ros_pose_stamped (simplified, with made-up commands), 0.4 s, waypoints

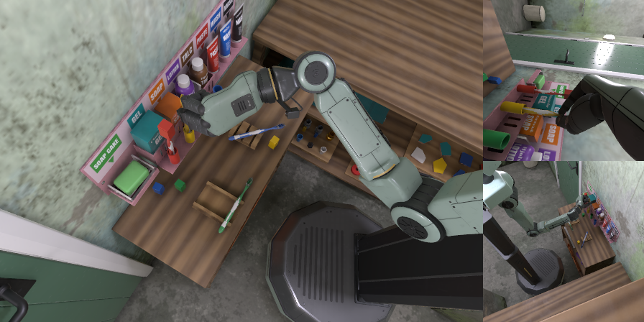R 613 -182 1057, 81 -30 -50, 43 89 16, 0, tips 20 45 148, 22 66 150, 8 54 76, -13 51 67. Camera 504 155 1654, -3 -37 -93, -99 -11 7
pose: {position: {x: 0.6130, y: -0.1818, z: 1.0572}, orientation: {x: 0.231, y: 0.836, z: -0.044, w: 0.496}}
gripper: {position: 0.0000}
thumb: {thumb_x: 0.0196, thumb_y: 0.0453, thumb_z: 0.1483}
index: {index_x: 0.0219, index_y: 0.0658, index_z: 0.1499}
middle: {middle_x: 0.0082, middle_y: 0.0539, middle_z: 0.0763}
ring: {ring_x: -0.0134, ring_y: 0.0514, ring_z: 0.0670}

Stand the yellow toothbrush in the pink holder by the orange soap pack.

pose: {position: {x: 0.6124, y: -0.1816, z: 1.0407}, orientation: {x: 0.230, y: 0.836, z: -0.044, w: 0.496}}
gripper: {position: 0.0003}
thumb: {thumb_x: 0.0204, thumb_y: 0.0551, thumb_z: 0.1448}
index: {index_x: 0.0231, index_y: 0.0562, index_z: 0.1464}
middle: {middle_x: 0.0082, middle_y: 0.0539, middle_z: 0.0761}
ring: {ring_x: -0.0133, ring_y: 0.0506, ring_z: 0.0676}
